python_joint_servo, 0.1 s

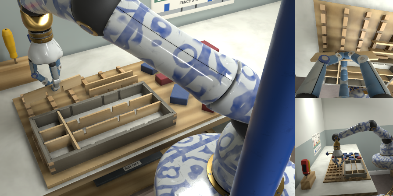R joints -51 55 -47 69 39 71 118, 580 260 909, 1 0 -100, -39 -92 -1, 0, tips 0 -5 145, 5 3 145, -11 7 146. Torso joints 507. Base. Camera -208 397 1427, 69 -40 -60, -50 -86 0
arm.servo_j([-0.887, 0.968, -0.818, 1.202, 0.689, 1.233, 2.052])
arm.gripper.move(0.000)
arm.move_thumb(0.000, -0.005, 0.145)
arm.move_index(0.005, 0.003, 0.145)
arm.move_middle(-0.011, 0.007, 0.146)
torso.move(0.507)
base.move(0.000, 0.000, 0.000)

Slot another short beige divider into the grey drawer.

arm.servo_j([-0.929, 0.880, -0.773, 1.344, 0.623, 1.157, 1.772])
arm.gripper.move(0.033)
arm.move_thumb(0.000, 0.020, 0.127)
arm.move_index(-0.025, -0.014, 0.116)
arm.move_middle(0.022, -0.013, 0.118)
